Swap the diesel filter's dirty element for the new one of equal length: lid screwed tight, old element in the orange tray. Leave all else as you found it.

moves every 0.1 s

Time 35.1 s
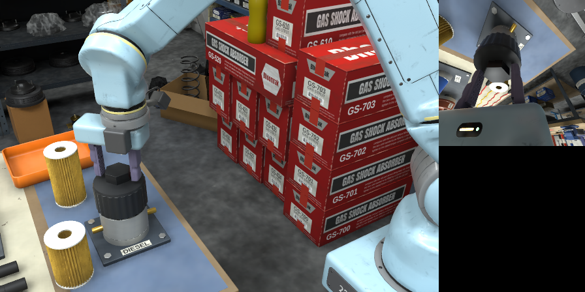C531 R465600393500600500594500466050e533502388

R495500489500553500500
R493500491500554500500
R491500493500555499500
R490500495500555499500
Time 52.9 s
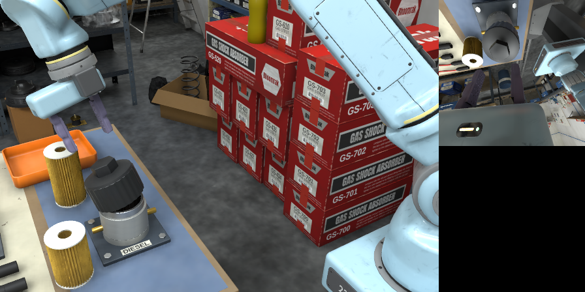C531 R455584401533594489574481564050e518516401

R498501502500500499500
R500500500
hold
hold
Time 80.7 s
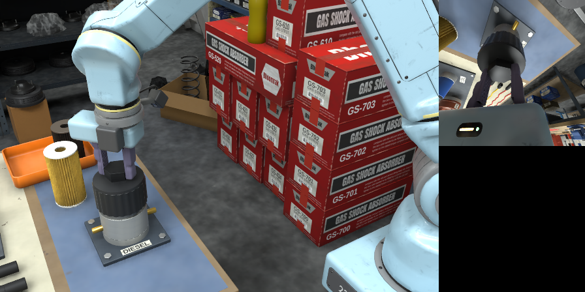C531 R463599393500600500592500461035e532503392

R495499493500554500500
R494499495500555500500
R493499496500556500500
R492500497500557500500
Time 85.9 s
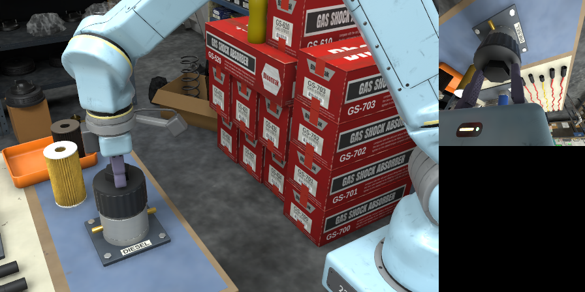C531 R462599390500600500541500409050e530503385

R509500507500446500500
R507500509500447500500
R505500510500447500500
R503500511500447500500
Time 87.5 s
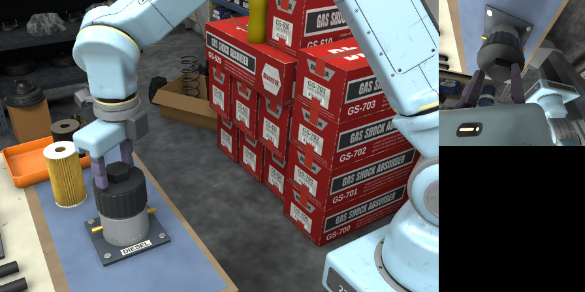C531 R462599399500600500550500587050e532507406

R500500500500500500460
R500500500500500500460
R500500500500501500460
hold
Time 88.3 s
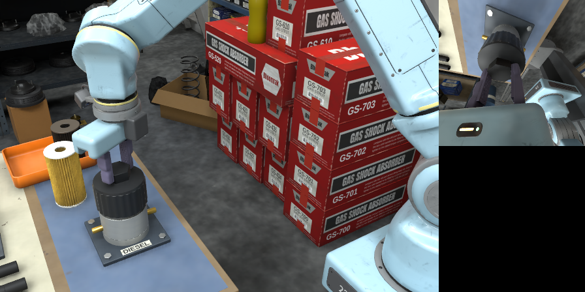C531 R462599399500600500553500585035e532507405

R503501497500527500500
R504501496500538500500
R504501495500545500500
R503501493500550500500
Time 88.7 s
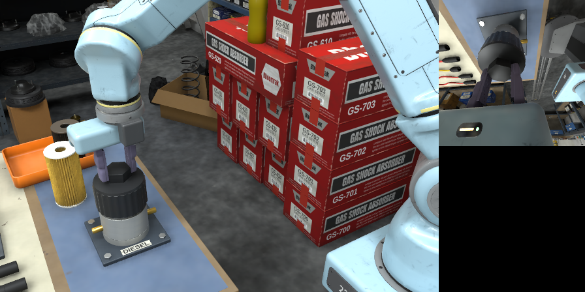C531 R463599397500600500588500547035e532505400

R502501492500552500500
R501501492500554500500
R499501492500555500500
R498501492500555501500
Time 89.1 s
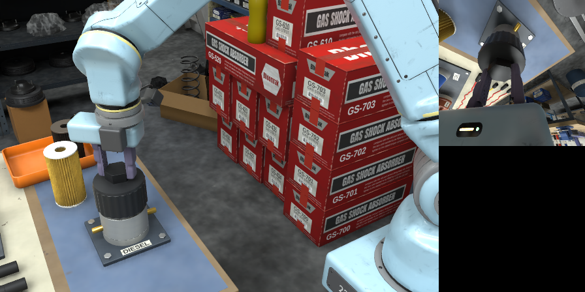C531 R464600394500600500595500470035e532503393

R496502493500556501500
R495502494500555500500
R494502495500555500500
R493502496500556500500
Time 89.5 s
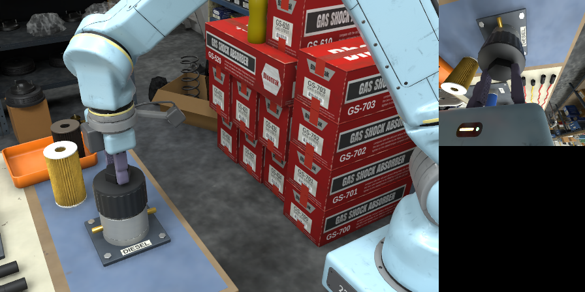C531 R461600391500600500543500410035e530504385

R492502498500556500500
R492502499500555500500
R492502501500555500500
R493502503500555500500
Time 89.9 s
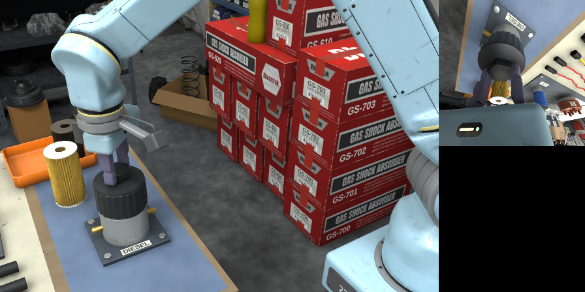C531 R458600391500600500462500407035e526505379

R494502504500555500500
R495502505500555500500e494505491
R496502506500556500500e494505491
R497502507500555500500e494505488
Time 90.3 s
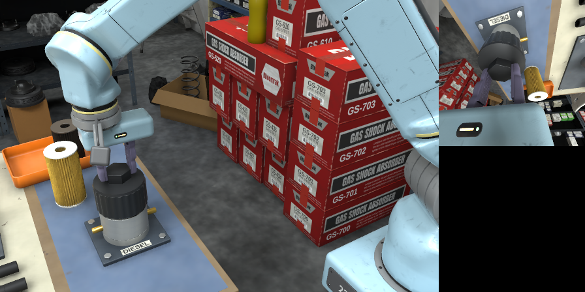C531 R455600394500600500406501465035e524508374

R499502507500555500500
R500502507500555500500
R502502507500556500500
R503502506500555500500
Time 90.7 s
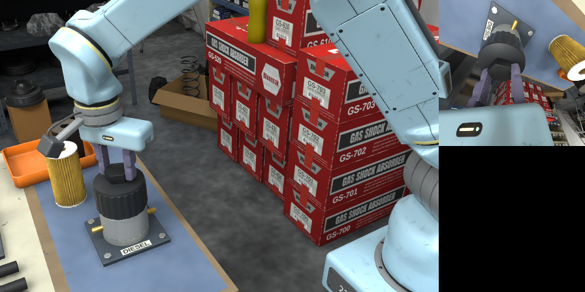C531 R456600397500600500411500545035e521509368

R505502505500555500500
R506503504500555500500
R507503502500555500500
R507503501500556500500
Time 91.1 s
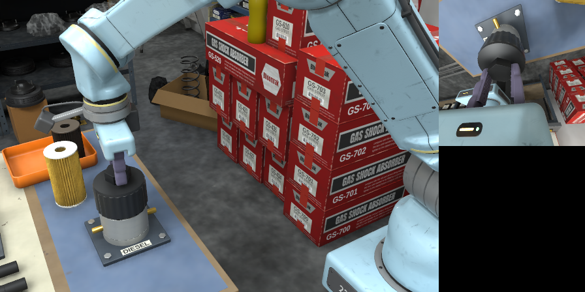C531 R458600400500600500472500596035e520511361

R507503500500551500500
R506503499500544500500
R504503498500535500500
R503503498500526500500
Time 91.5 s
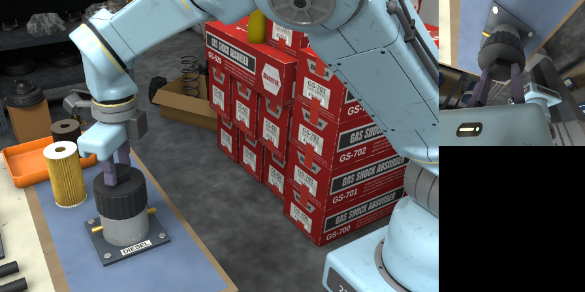C531 R461600399500600500537500593035e519514353

R501503498500516500500
R500503499500507500500
hold
hold
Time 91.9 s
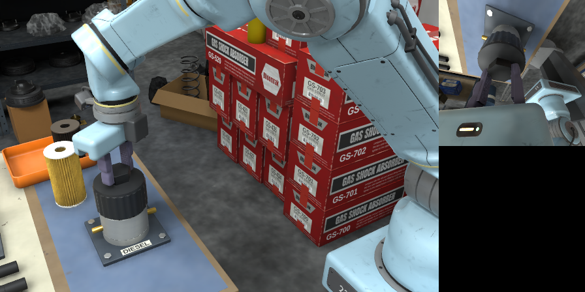C531 R462600399500600500551500586035e519515350

R499502500500499500515
R499502500500498500500
R499501503500492500500
R499500506500483500500
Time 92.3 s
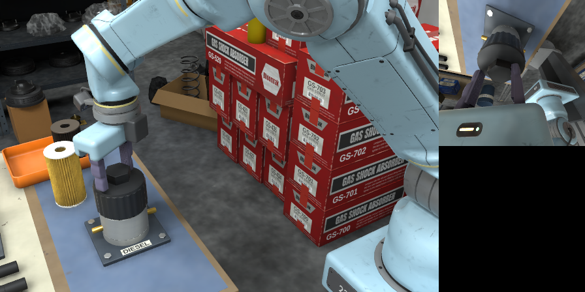C531 R462600399500600500546500589050e519515351

R496500507500471500500
R493500503500460500500
R490500500500452500500
R489500499500447500500
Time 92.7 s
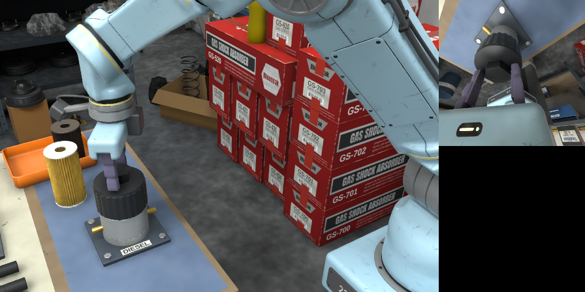C531 R460600401500600501503499600050e519513359

R489500497500446500500
R490500494500445500500
R492499492500445500500
R494499491500446500500
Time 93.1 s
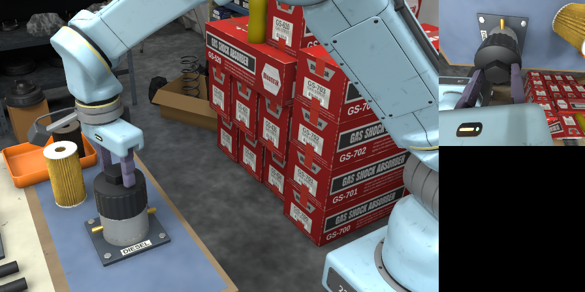C531 R455600399500600501422500562050e520511367

R495500489500446500500
R497500488500445500500
R500500489500445500500
R503500489500446500500
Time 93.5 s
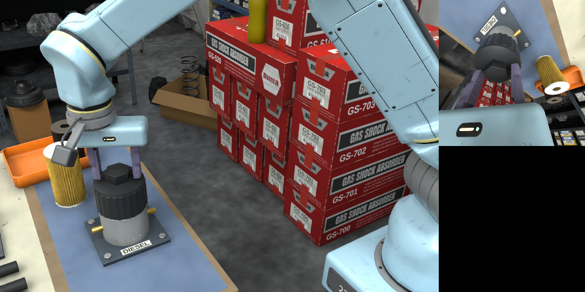C531 R453600394500600500401500486050e522509372

R505500489500445500500e508494516
R507500490500445500500
R509500493500446500500
R510500494500445500500
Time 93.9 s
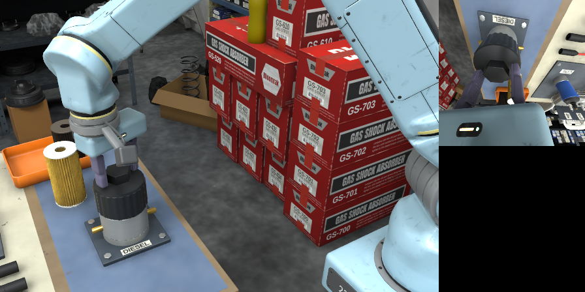C531 R456600390500600500443500418050e525507378

R511500496500445500500
R512500498500445500500
R512499501500445500500
R511500503500445500500
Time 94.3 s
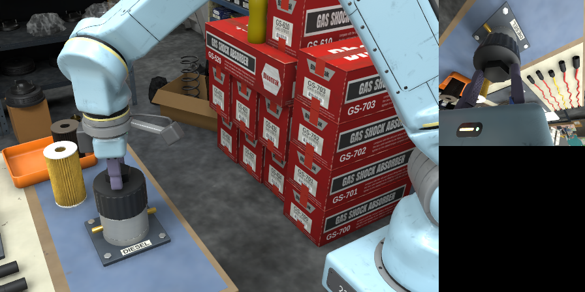C531 R461600389500600500522500402050e529504384

R510500506500446500500
R509500508501445500500
R507500509500446501500
R505500510500447500500
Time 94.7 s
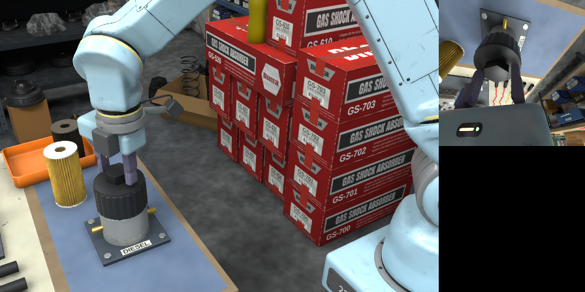C531 R465600392500600500586500449050e532503391

R503500511500448500500
R501500511500448500500
R499500511500448500500
R497500511500448500500
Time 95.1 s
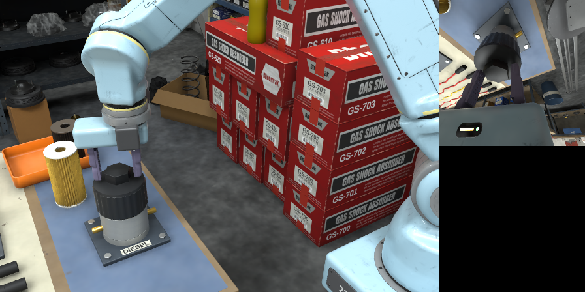C531 R465600397500600500597500524050e534504398

R495500509500450500500
R494500508500453500500e497507520
R494500504500463500500
R493500500500474500500
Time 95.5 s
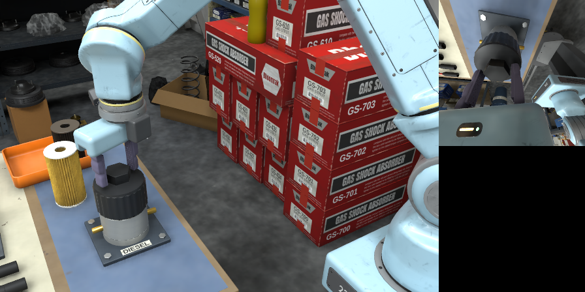C531 R463600400500600500561500579050e533506405

R495500497500486500500
hold
R500500500500499500500
hold
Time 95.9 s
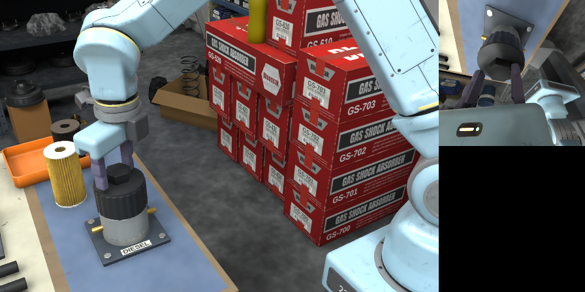C531 R462600399500600500550500587050e532507406

R500500500500500500460
R500500500500501500460
R500500500500501500460
R500500500500500500460
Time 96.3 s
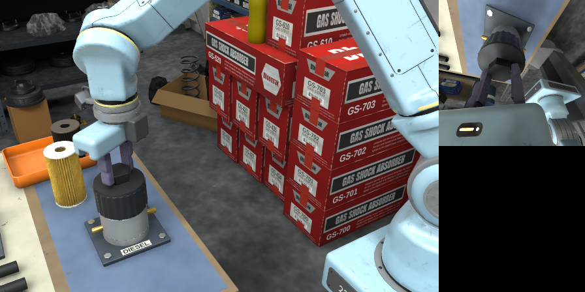C531 R462600399500600500550500586035e532507406

hold
hold
hold
R501501500500506500500
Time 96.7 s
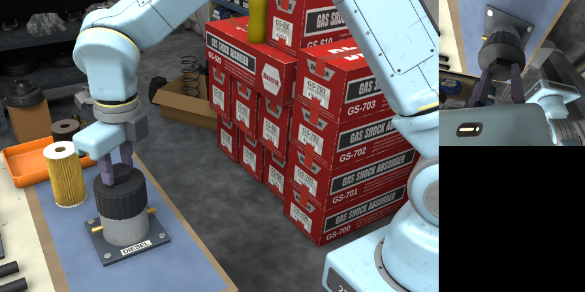C531 R462600399500600500550500586035e532507406

R502501499500515500500
R503501497500527500500
R504501496500537500500
R504501494500545500500
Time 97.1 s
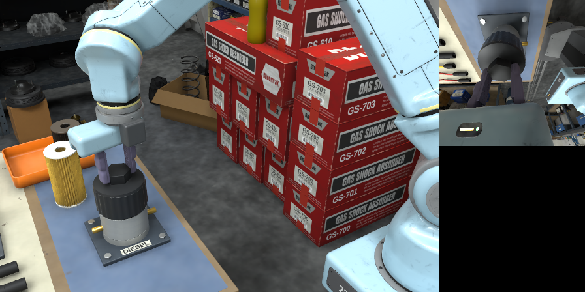C531 R463600398500600500578500562035e532506403

R503502493500551500500
R502502492500553500500
R501502492500554500500
R499502492500554500500
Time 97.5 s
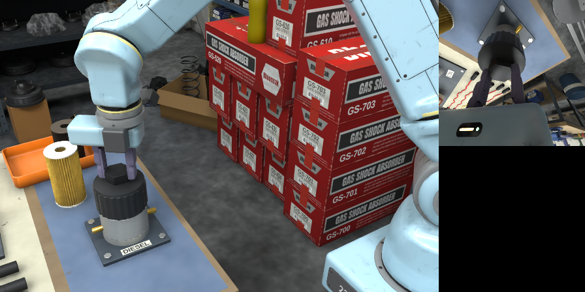C531 R464600394500600500598500479035e532504395

R497502492500554500500
R496502493499554500500
R495502494499556500500
R494502495500556500500
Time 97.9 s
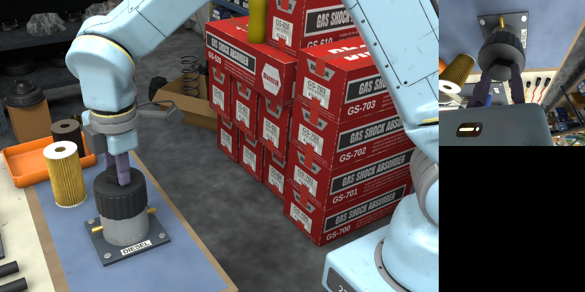C531 R462600392500600500552500414035e530504387

R493502496500557500500
R492502498500558500500
R492502500499558500500
R492502501499559500500
